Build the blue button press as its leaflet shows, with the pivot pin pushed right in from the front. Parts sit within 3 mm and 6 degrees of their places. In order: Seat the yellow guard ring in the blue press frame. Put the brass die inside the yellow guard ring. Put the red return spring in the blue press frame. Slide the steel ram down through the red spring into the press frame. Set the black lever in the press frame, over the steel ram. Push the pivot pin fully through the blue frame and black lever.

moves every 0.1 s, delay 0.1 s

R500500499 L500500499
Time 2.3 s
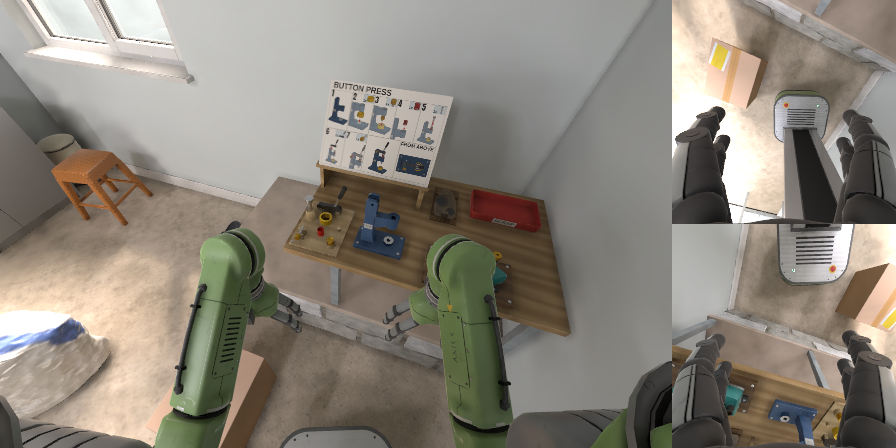C549 R547649312500600500400500495126t518426647i518574647m482574647r482426647e550614240 L460649314500600500600500505126t518574647i518426647m482426647r482574647e451613242

B502501496
B507503485
B514506470
B521508455
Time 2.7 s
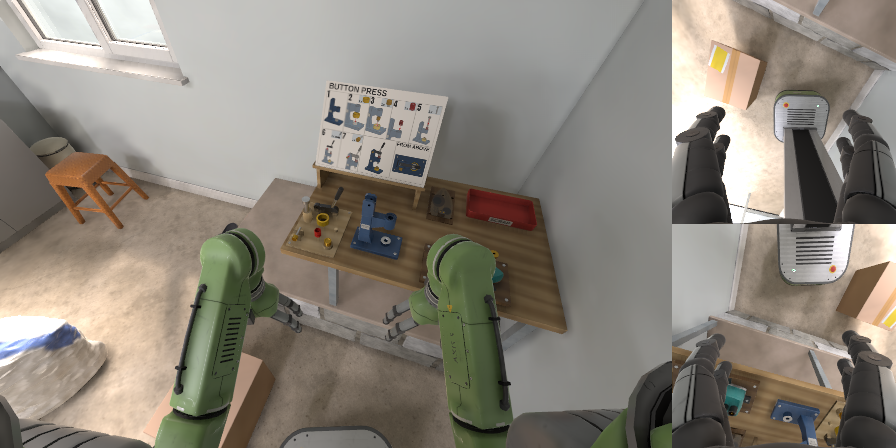C548 R546649312500600500400500495126t518426647i518574647m482574647r482426647e550614241 L460649314500600500600500505126t518574647i518426647m482426647r482574647e451613242

B528510443
B533512433
B535513427
B536513424
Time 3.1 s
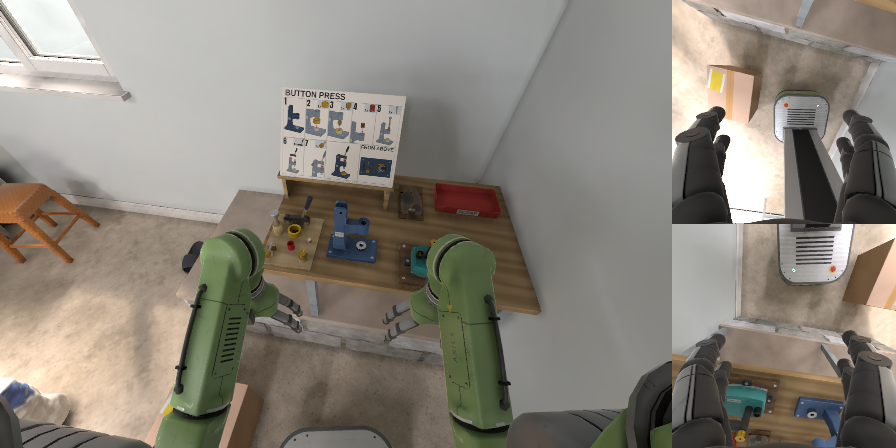C549 R547649312500600500400500495126t518426647i518574647m482574647r482426647e551614240 L460649314500600500600500505126t518574647i518426647m482426647r482574647e452613239

B536512425
B534512429
B530511436
L501499499 B525509447
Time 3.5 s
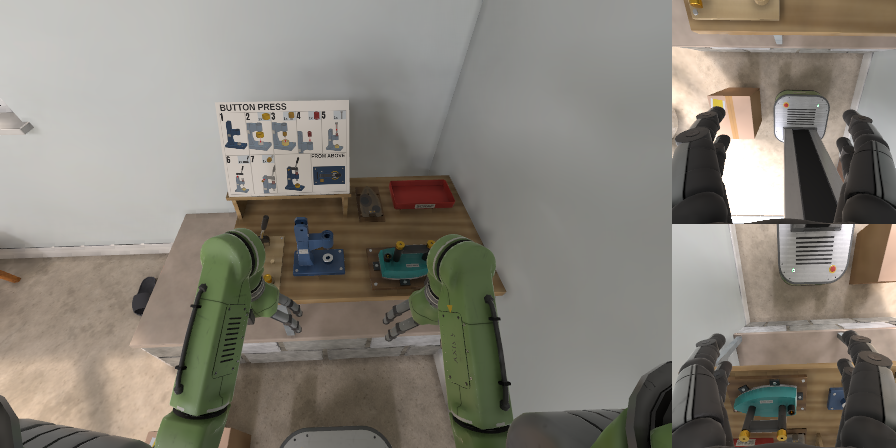C549 R547649312500600500400500495126t518426647i518574647m482574647r482426647e551614239 L460649314500600500600500505126t518574647i518426647m482426647r482574647e452613239

B519507460
B512505475
hold
hold
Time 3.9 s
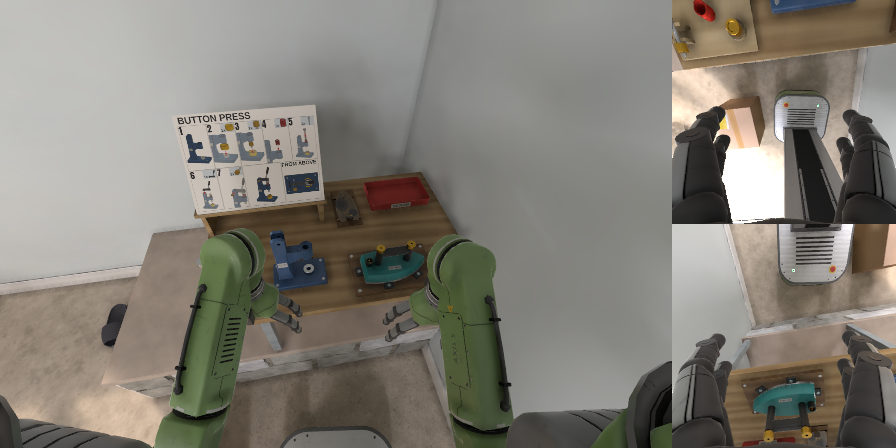C549 R547649311500600500400500495126t518426647i518574647m482574647r482426647e551614239 L460649313500600500600500505126t518574647i518426647m482426647r482574647e451613241

hold
hold
hold
hold
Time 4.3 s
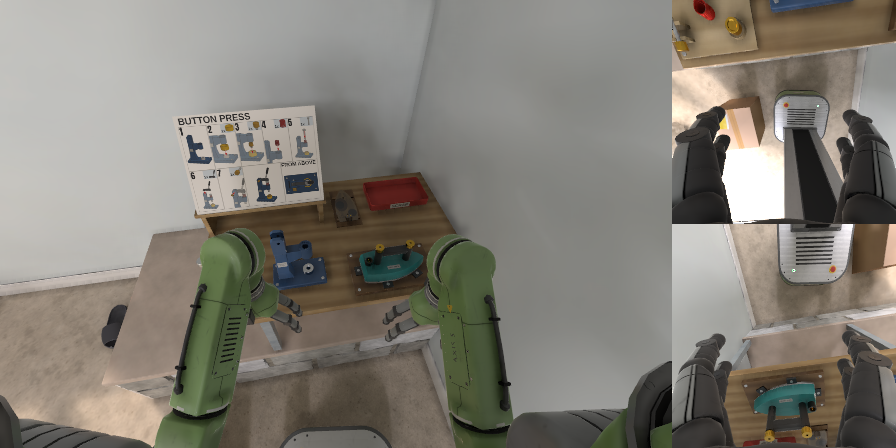C549 R547649312500600500400500495126t518426647i518574647m482574647r482426647e550614241 L460649314500600500600500505126t518574647i518426647m482426647r482574647e451613243

hold
hold
hold
hold
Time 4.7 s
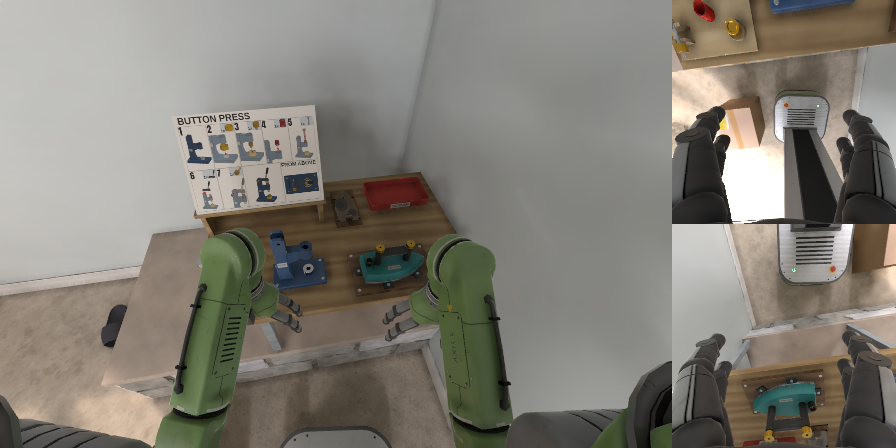C549 R547649312500600500400500495126t518426647i518574647m482574647r482426647e550614240 L460649314500600500600500505126t518574647i518426647m482426647r482574647e451613242

R500502499 L500502499
R500509500e500509500 L500509500e500509500
R500517500e500517500 L500517500e500517500
R500524500e500524500 L500524500e500524500
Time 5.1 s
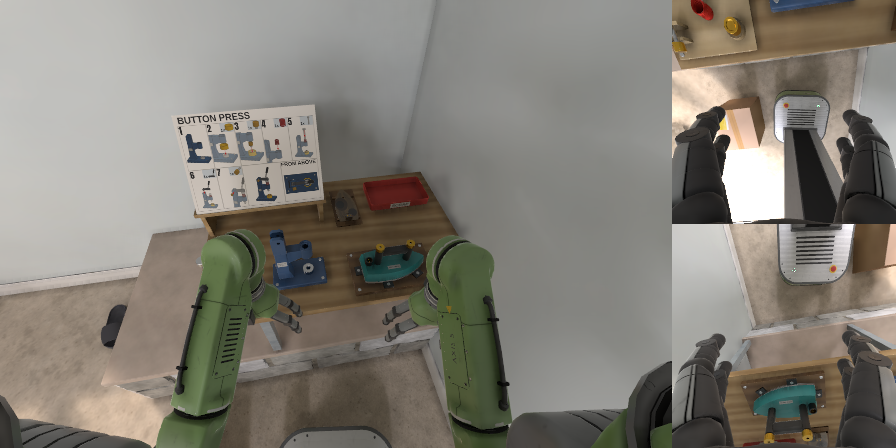C549 R547650312500600500400500495126t518426647i518574647m482574647r482426647e550614240 L460650314500600500600500505126t518574647i518426647m482426647r482574647e451613242

R500525499e500526500 L500525499e500525500
R500525499e500525500 L500525499e500525500
R500523499e500524500 L500523499e500524500
R500523499e500523500 L500523499e500523500
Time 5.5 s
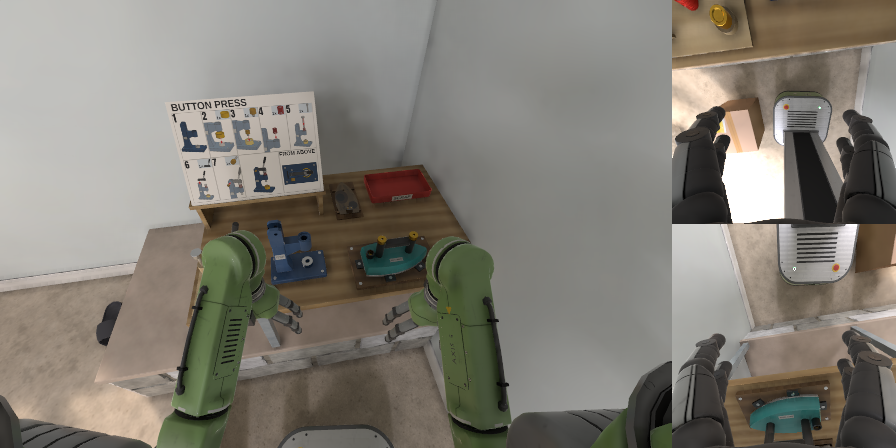C549 R547651312500600500400500495126t518426647i518574647m482574647r482426647e550614240 L460651314500600500600500505126t518574647i518426647m482426647r482574647e451613242

R500520500e500521500 L500520499e500521500
R500513500e500515501 L500513500e501515501
Re500506500
R500500499e500501500 Le501501501
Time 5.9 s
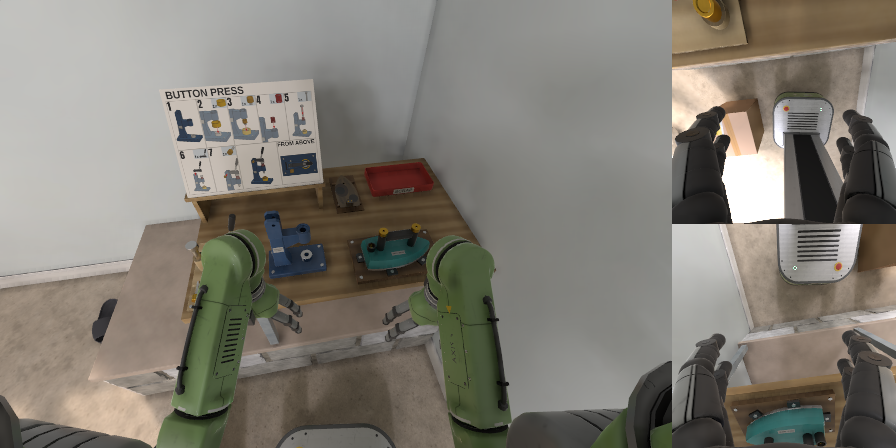C549 R547650312500600500400500495126t518426647i518574647m482574647r482426647e550615240 L460650314500600500600500505126t518574647i518426647m482426647r482574647e451614242

Re500500499
hold
L500500499
hold
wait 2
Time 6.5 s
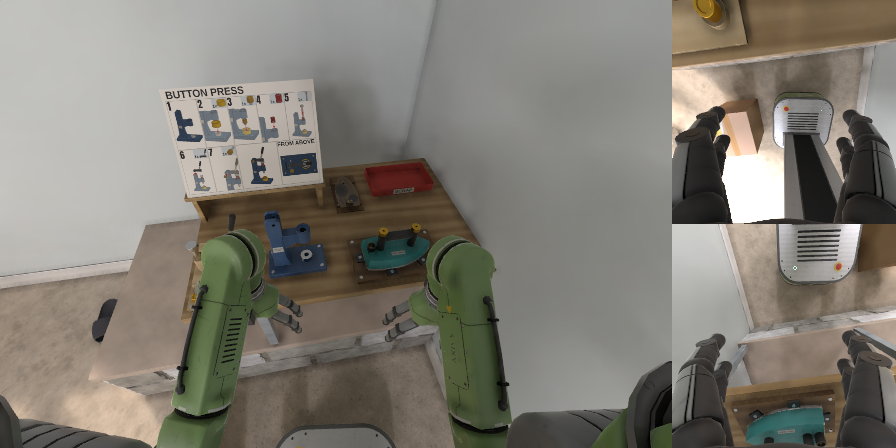C549 R547650312500600500400500495126t518426647i518574647m482574647r482426647e550615240 L460650314500600500600500505126t518574647i518426647m482426647r482574647e451614242

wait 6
L499500501501495501500t500495500i500505500m500505500r500495500
L497499503502490502500t500490500i500510500m500510500r500490500
L495499506502485502500t500488500i500512500m500512500r500488500
L493499509503480503500t500490500i500511500m500511500r500489500
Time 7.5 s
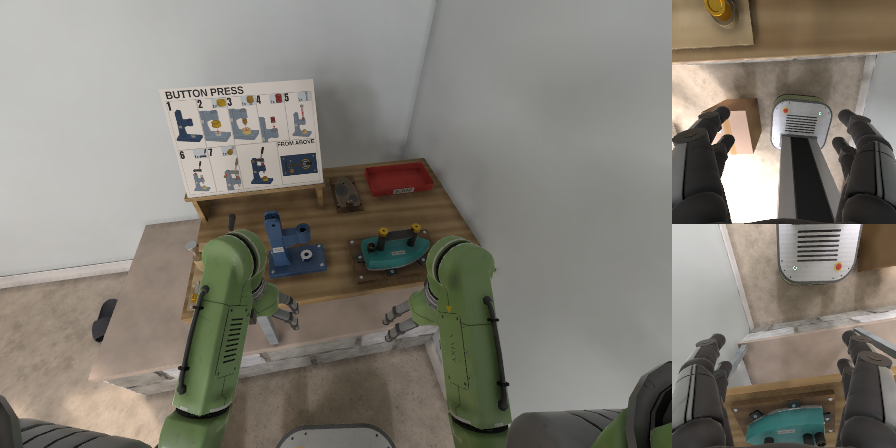C549 R547650312500600500400500495126t518426647i518574647m482574647r482426647e550615240 L459650315498600501599502514117t518567647i518433647m482433647r482567647e451615243

L492500511505473504500t500493500i500511500m500511500r500489500
L491499512506469505500t500495500i500511500m500511500r500489500
L490498513507467504500t500495500i500511500m500511500r500489500e501504507
L490498514508466504500t500494500i500511500m500511500r500489500e501502506
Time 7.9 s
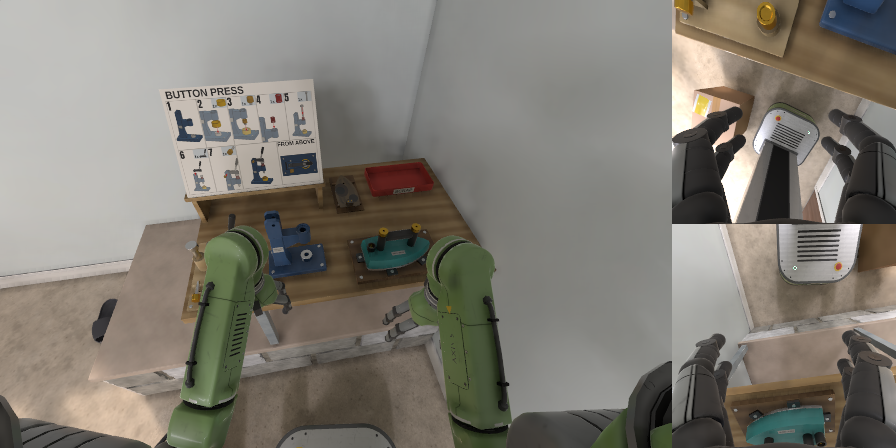C549 R547650312500600500400500495126t518426647i518574647m482574647r482426647e550615240 L455650320491599506586505551094t518557647i518447647m482447647r482553647e451618246

L490499514509466503500t500493500i500511500m500511500r500489500e501502506
L490499515510466503500t500492500i500511500m500511500r500489500e501503506
L489499514511466502500t500491500i500510500m500510500r500490500e501504505
L489499514512466502500t500491500i500505500m500505500r500495500
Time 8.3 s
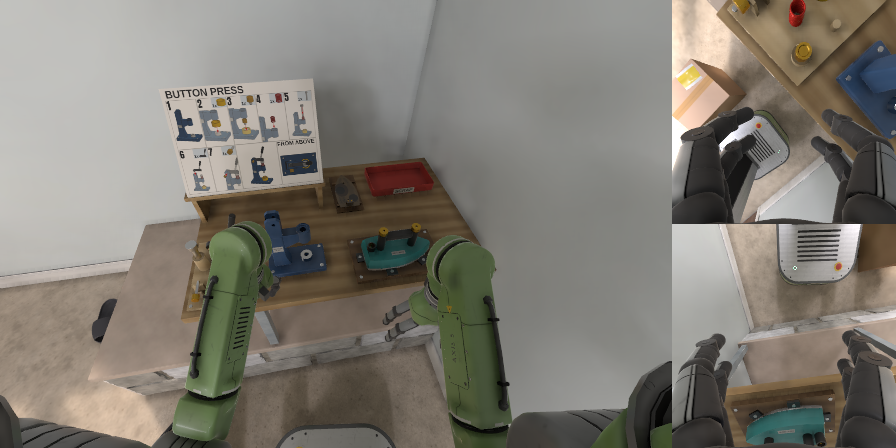C549 R547650312500600500400500495126t518426647i518574647m482574647r482426647e550615240 L451649326482598512552499586073t518548647i518460647m482460647r482540647e452619249

L489499514513466501500t500491500i500504500m500504500r500496500
L490499514513466501500t500491500
L490499514514467500500t500492498i500515497m500515497r500485497
L490499514515467500500t500499500i500501500m500501500r500499500
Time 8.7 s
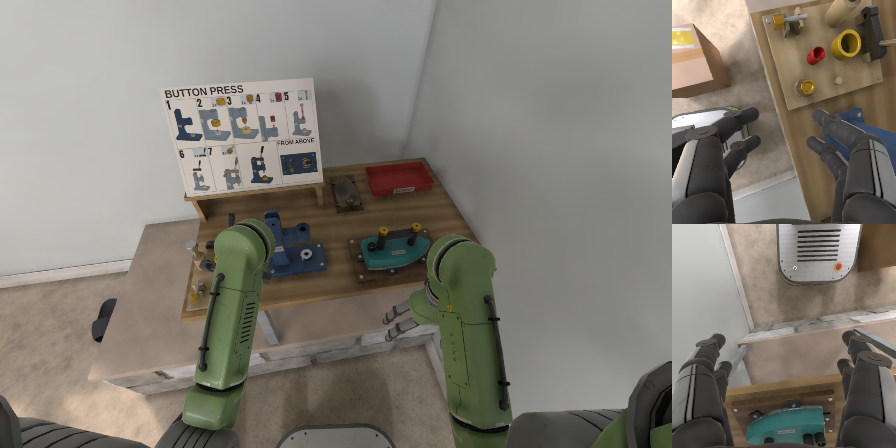C549 R547649312500600500400500495126t518426647i518574647m482574647r482426647e550615240 L446649332473595518506483598056t518537647i518465647m482465647r482535647e452623252

L489499514515467499500t500499500
L489499514516468499500
L489499514517469498500
L490500514518469497500
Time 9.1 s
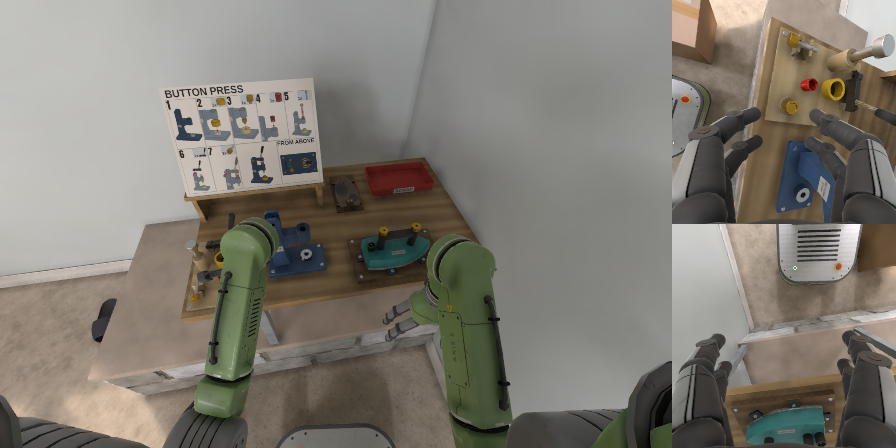C549 R547649312500600500400500495126t518426647i518574647m482574647r482426647e550615240 L441648338465591523467465588053t518535647i518466647m482466647r482534647e453628256

L490499514519469497500
L490499514519470496500
L490499514520470496500
L489499514520471495500
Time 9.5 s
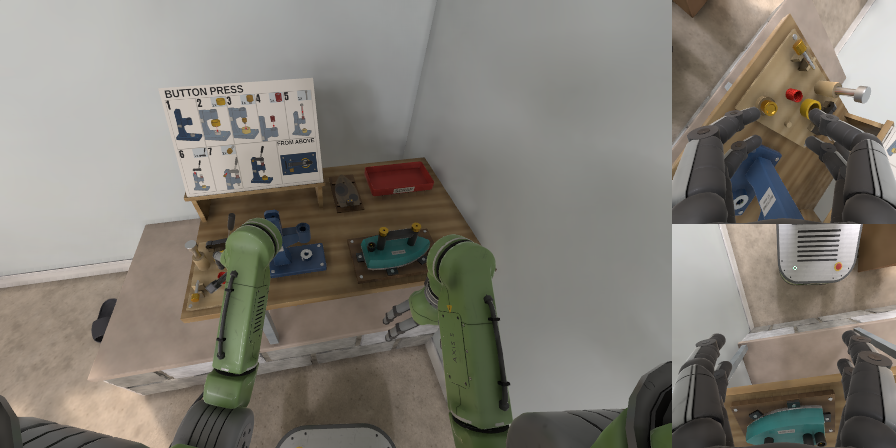C549 R547649312500600500400500495126t518426647i518574647m482574647r482426647e550615240 L437648344457585529433448554053t518535647i518465647m482465647r482535647e454633260

L489499514521471495500
L489499514522472495500
L490499514523473494500
L490498514523473493500
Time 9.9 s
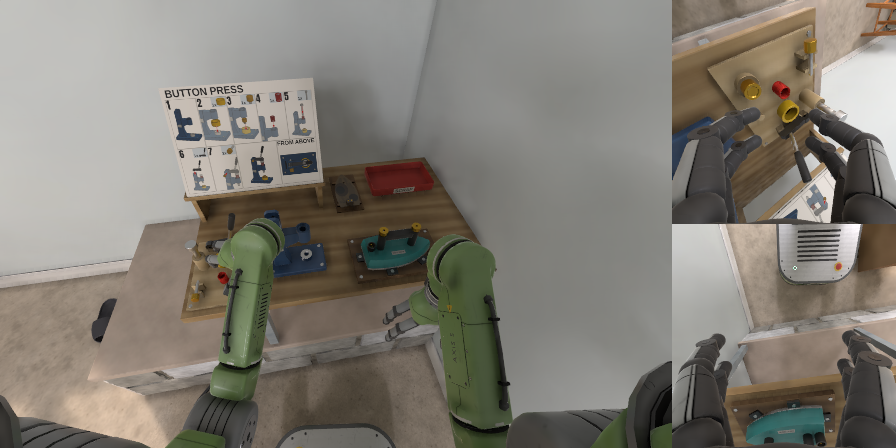C549 R547650312500600500400500495126t518426647i518574647m482574647r482426647e550615240 L431648351448578535417445499053t518535647i518465647m482465647r482535647e454637263

L489499513524473493500
L489499513524474493500
L490499513525476493500
L490500513524478492500
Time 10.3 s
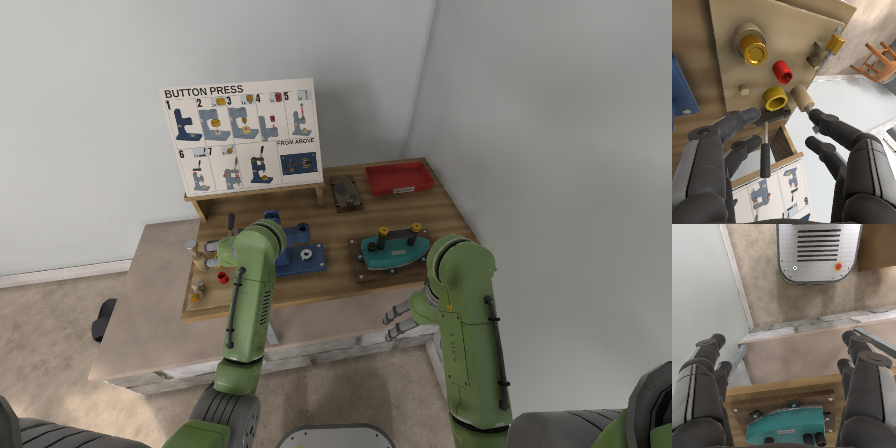C549 R547649312500600500400500495126t518426647i518574647m482574647r482426647e550615240 L427647358441571539421461452053t518535647i518465647m482465647r482535647e454639265

L491501511522481493500
L493502509519484494500
L495502506515488495500
L496502504511491496500
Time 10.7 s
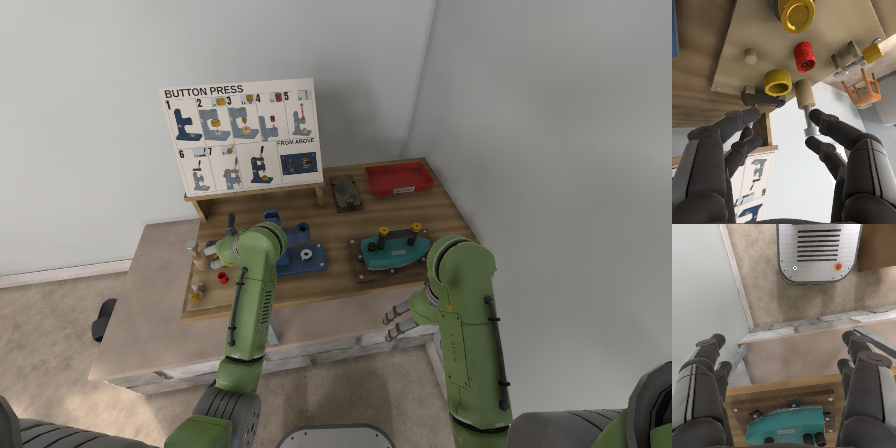C549 R547649312500600500400500495126t518426647i518574647m482574647r482426647e550615240 L423648362436564543435486425053t518535647i518465647m482465647r482535647e454640266

L497502502507494498500
L499501501504497499500
L500500500502499499500
L500500499501499499500
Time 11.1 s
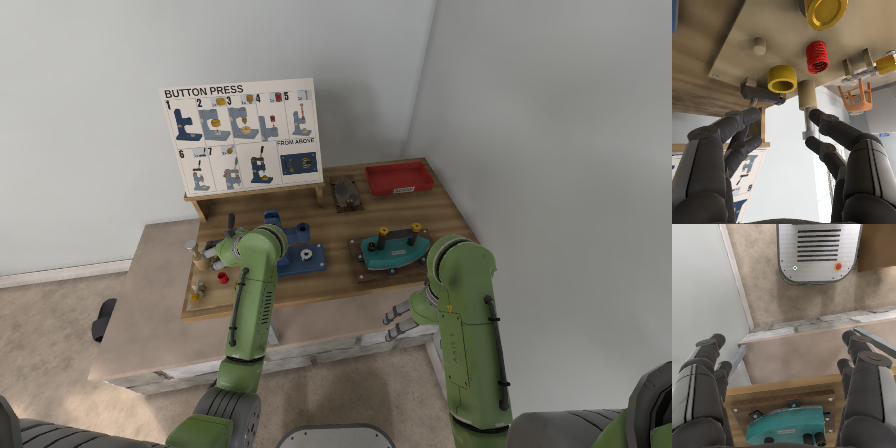C549 R547650312500600500400500495126t518426647i518574647m482574647r482426647e550615240 L422649363435562544441495419053t518535647i518465647m482465647r482535647e454641266

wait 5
L500499499
hold
hold
L496509503502497504500
L491520508502494507500
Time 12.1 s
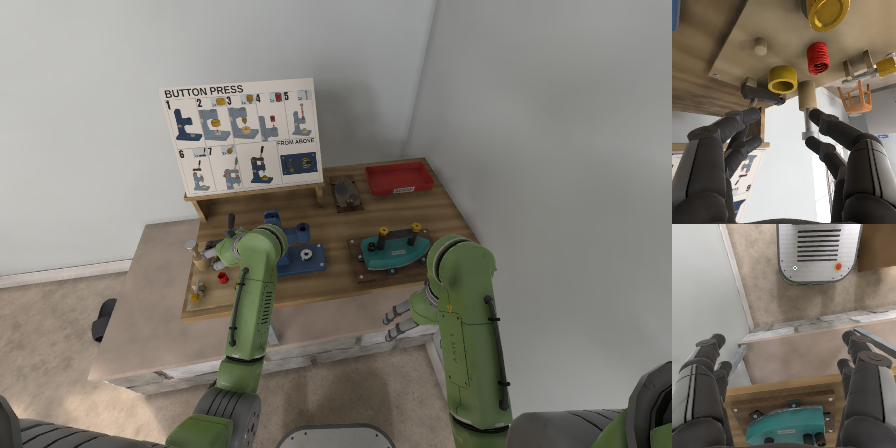C549 R547650312500600500400500495126t518426647i518574647m482574647r482426647e550615240 L422649363435562544442496419053t518535647i518465647m482465647r482535647e454641266

L489527510502493509500
L489526510503493508500
L492520507502496505500
L494513503501498502500
